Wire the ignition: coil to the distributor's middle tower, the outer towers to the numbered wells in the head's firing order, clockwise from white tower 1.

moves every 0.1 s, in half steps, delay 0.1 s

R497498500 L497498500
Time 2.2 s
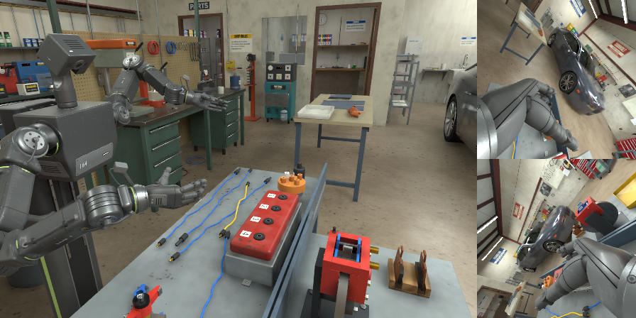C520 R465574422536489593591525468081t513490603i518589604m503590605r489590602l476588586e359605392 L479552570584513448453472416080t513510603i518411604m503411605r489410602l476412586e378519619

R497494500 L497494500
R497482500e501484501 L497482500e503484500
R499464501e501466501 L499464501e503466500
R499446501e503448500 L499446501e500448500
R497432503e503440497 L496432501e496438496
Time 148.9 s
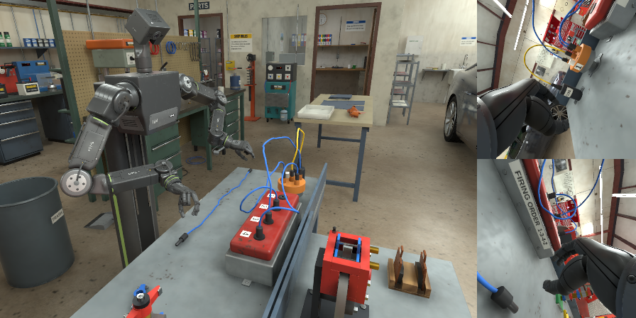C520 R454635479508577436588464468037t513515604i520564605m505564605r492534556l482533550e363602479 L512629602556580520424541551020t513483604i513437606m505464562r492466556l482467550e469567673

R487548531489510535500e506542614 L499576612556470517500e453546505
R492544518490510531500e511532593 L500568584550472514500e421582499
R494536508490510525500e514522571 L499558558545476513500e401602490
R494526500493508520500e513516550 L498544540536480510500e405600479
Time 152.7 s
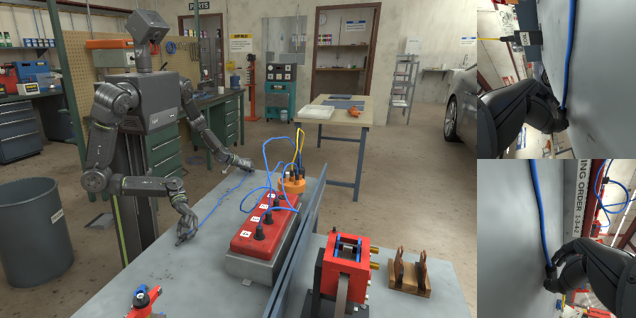C520 R449657479478567429591488461030t513518604i520560605m505561605r492534556l482533550e364612511 L514657631533564569408505539015t513480605i513442606m505464562r492466556l482467550e440594665

R497502500t500504500i500495500m500496500 L497502500t500495500
Rt500504500i500495500m500496500 Lt500495500i501505500
Rt500504500i500495500m500496500 Lt500494500
Rt500504500i500495500m500496500 Lt500493498i501509498r500500499
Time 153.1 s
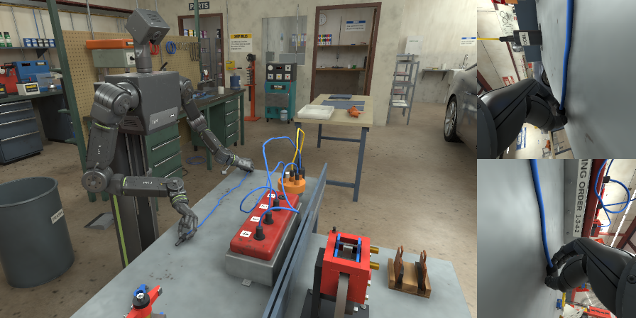C520 R449657479478567429591488460021t513522604i520555605m505556605r492534556l482533550e364612512 L514657631533564569408506539007t513475605i513448606m505464562r492466556l482467550e440595665

Rt500502500i500494500m500495500 Lt501486495i502516494m500500498r500500497l500500498
R499502499t500499500i500499499m500498500 Lt503481492i504522491m500500497
Rt500508498i499495498m500498499r500500499l500500499 Li504520491l500500498
Rt501517495i499492497m500495497r500500497l500500498 Lm500500497r500500498l500500498
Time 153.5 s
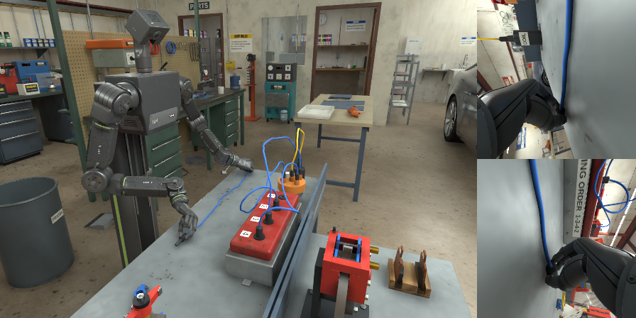C520 R449657479478567429591488460017t513523605i520553606m505552606r492534556l482533550e364612512 L514658631533564569408505539004t512473605i513450606m505464561r492466553l482467548e440595665

Rt502521493i499489497m499493497l501500498 Lt502481493r500500498
Rm499492496r500500497l501500498 Li503518492m500500497r500500498l500500498
Ri499488496m499491496l501500498
R497500500r500500498l500500498 L499496499m500500497r500500498l500499498
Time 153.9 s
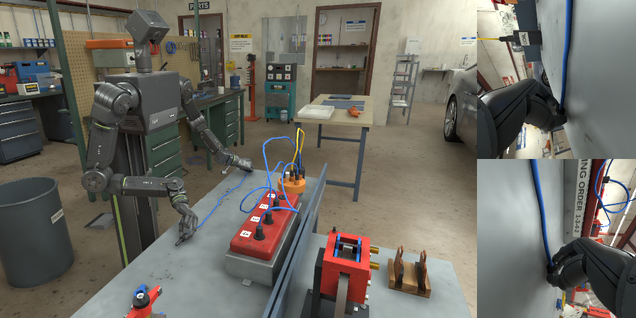C520 R449657479478567429591488460012t513527604i520552606m505552605r492534553l483533548e364612512 L514658631533564569408505539004t513474604i513450605m505463557r492466551l482467546e440595665

R499492501501498499500r500500498l500500498 L499488496
R500478506503498497500 L496476493497500500500m500500498r500500498l500499498e487498504
R504456510503496494500t502514495i498492497m500494497r500500498l500500498 L492458488493502498500e474496507
R506438513505496487500t502511497i498493498m500496499r500500498 L492440483487504495500m500499498r500499499l500499499e463494510
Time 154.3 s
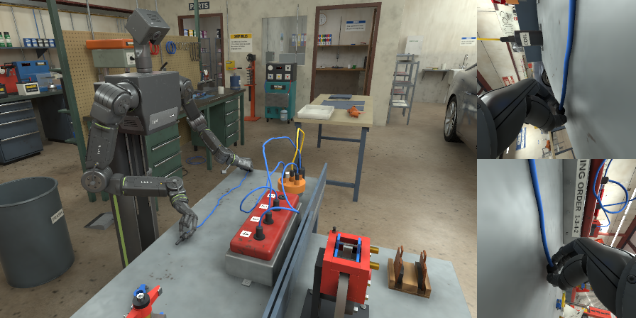C520 R449656480479568429591488461010t512528604i521550605m505551604r492533551l482533546e363612511 L514656631533564569408506539004t513474604i513450605m505463555r492466549l482466544e440594666

R511420512508494476500l500501498e476492509 L497422473479506489500e463490515
R517408506511492465500m500495498r500501498e470488514 L504412463470508484500e472482520
R521406497516488455500t502512496e464486503 L513410455460510480500t503480493r499499499
R526408490518488448500t502515495i498491497m500494497l500501499e464484487 L521414449453512478500
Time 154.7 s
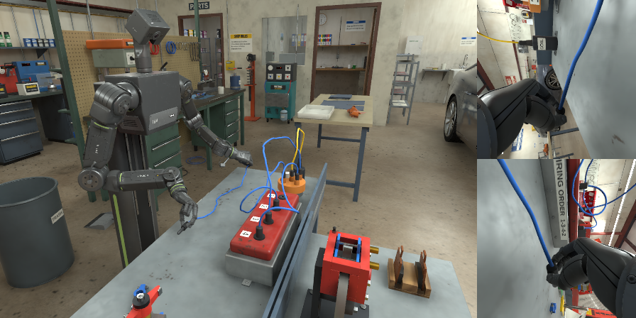C520 R451644482488572432591480463011t513527604i520551606m505551605r492534548l482534544e360611513 L514645627538570561410514541005t513474604i513450605m505462553r492465548l482465543e434593668

R528414486518486443500t502517494i498490496m500493497r499501499 L525420445449512476500
R528416483520486441500 L528422445446512476500
R529418481520486441500r499501500 L527424443446512476500
R528420483520486441500t503517494r500501500 L528424445445512475500
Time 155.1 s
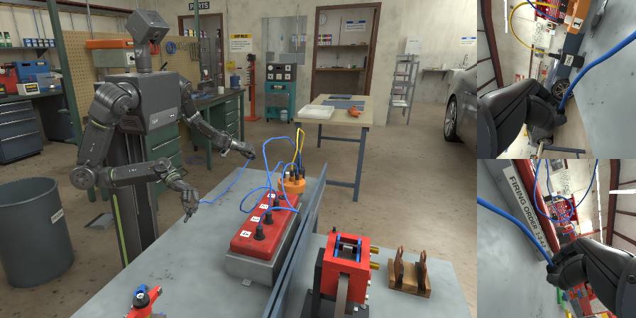C520 R456632481512578439585460466011t512527604i520550605m505551604r492535547l482535543e354608510 L517634619549577541415533540005t513474604i513450605m505462553r491465547l482465543e433590671

R528420483520486441500t503515495i499492498m499495498 L528426445446512474500
R529422484521488443500t503516494i499492497m499494497e488490478 L528428445446512474500
R532426482529488452500t503517494i499491497m500493497e502494466 L527428443446512476500
R535436482539490462500i498490496m500493497e515498448 L530432440446512479500
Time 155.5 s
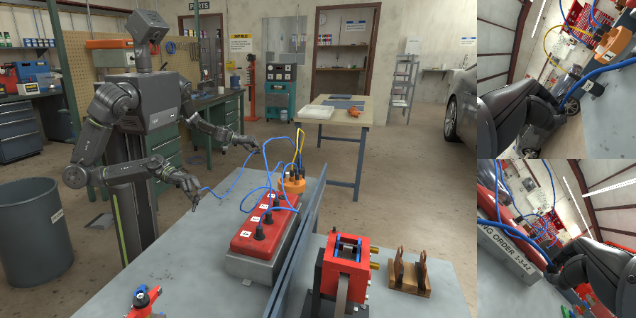C520 R462619478542576450571438466011t513527604i520550606m505551604r492536547l482535543e351606505 L522622609561578513423555532005t513474604i513450605m505462553r491465547l482465543e431592669

R535452482548492481500t502511496i499493497m500496498 L533444432446510495500
R535468485554494500500 L537458425449508509500e557524470
R536480486557494512500t502512496i499494498 L540476420455506528500
R536486489559492520500t502513496 L540490420460504539500
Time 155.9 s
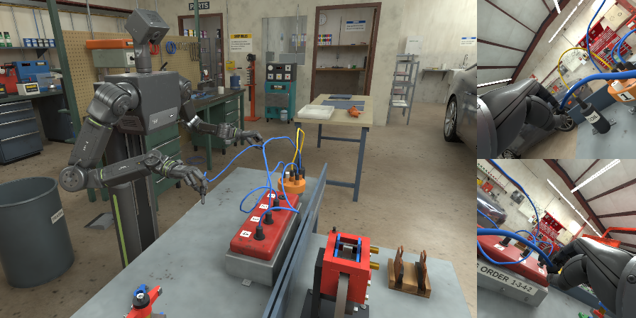C520 R468608476558577472561437452011t512527604i520550605m505551604r492536547l482535543e355606495 L528611596567573483429569515005t513474604i513450605m505462553r491465547l482465543e433597664

R534488490560492521500t503515495i498493498m499495498 L540500420464504547500
R532488490560492521500t503517494i498491497m499494498e562474405 L538502420465504551500
R529488490560492521500t503518494m500493498e562470414 L536504421468504551500
R530488489560492521500i498490496m500492497e561470425 L536504421468504551500
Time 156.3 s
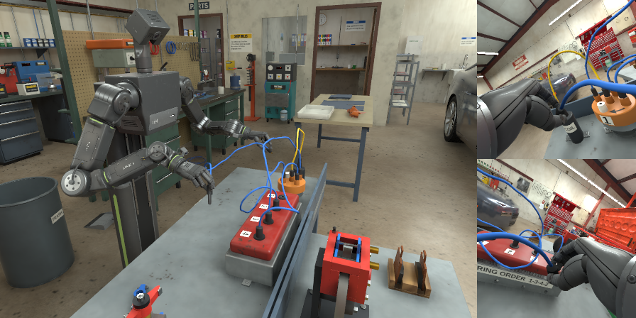C520 R474607475550587502569462438011t512527604i520550605m505551604r492536547l482535543e365604480 L535610582548581465415552503005t513474604i513450605m505462553r491465547l482465543e449598658

R530488489560492521500e561474439 L539504421468504551500
R532488490559492520500e556468440 L542506424467504549500
R527488491553494519500e545460440 L547506433468504545500
R523490493547494516500e537454442 L551508440473504538500
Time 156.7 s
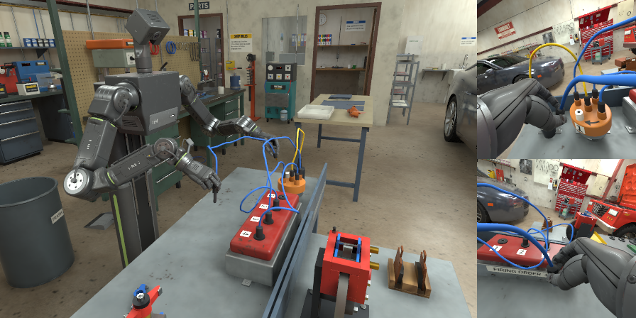C520 R479606474539586533574492433010t512527604i519550605m505550604r492536547l482535543e375599468 L541612569524583450403526497005t513474604i513450605m505462553r491465547l482465543e463599649

R517492492539496513500e525454447 L552508453477504532500
R513494494531498510500e518460457 L550508465483502526500
R510494496521498505500e514472471 L539508478488502519500
R506496497514498503500t503515495i500492498m500495498 L528506486492500512500
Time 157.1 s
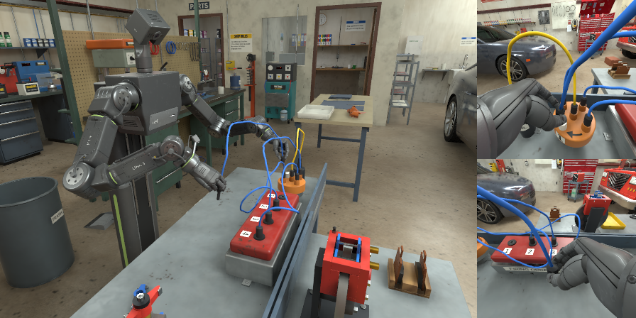C520 R483604473531579554576514436010t513527604i519550605m505550604r492536547l482535543e380592460 L549613559506578438400505497005t513474604i513450605m505462553r491465547l482465543e472598640

Rt502512496i500493498m500496498
hold
L501498501
hold
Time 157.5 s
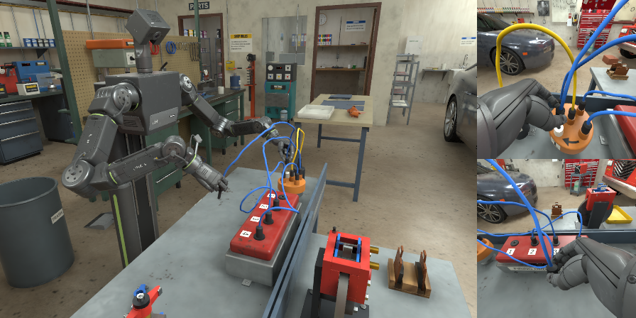C520 R484604473529576559576520438011t513527604i520550606m505551605r492536547l482535543e381590458 L552614557502576436400500497005t513474604i513450605m505462553r491465547l482465543e475597637

hold
hold
Lt504480493i503517493r500499499
hold
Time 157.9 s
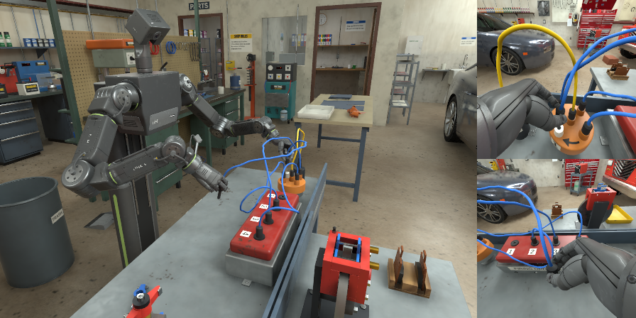C520 R484604473529576559576520438011t513527604i520551606m505551604r492536547l482535543e381590458 L553614557502576436400500497005t513474604i513450605m505462553r491465547l482465543e475597637

R498498504 L497498503
hold
R498498504 L498500504
hold
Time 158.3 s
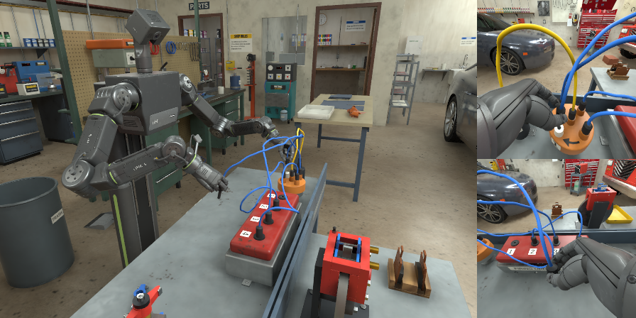C520 R484604473529576559576520438011t513527604i520551606m505551604r492536547l482535543e381590458 L553614558502577436400500497005t514473604i515450605m505462553r491464547l482465543e475597637

hold
hold
hold
L497502500
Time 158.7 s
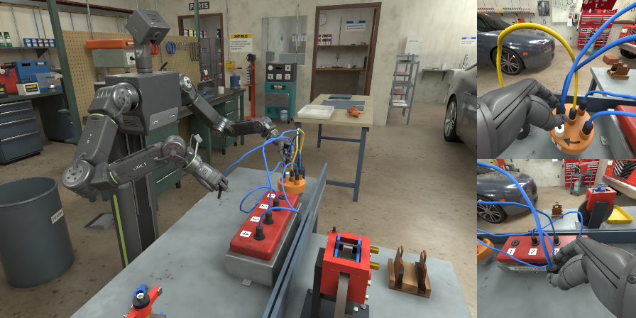C520 R484604473529576559576520438011t513527604i520551606m505551605r492536547l482535543e381590458 L553614558502577436400500497005t514473604i515450605m505462553r491464547l482465543e475597637

L497508500
L497514500
L499518501
L499520501
